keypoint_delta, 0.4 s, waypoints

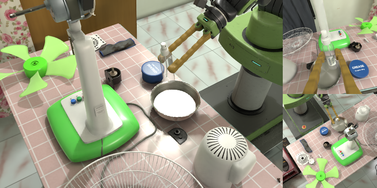R 74 493 598, -73 55 -42, -51 -1 86, 33. Camera 643, 0 72 69, 100 0 0

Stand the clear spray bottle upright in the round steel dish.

R538544476462456518496457462
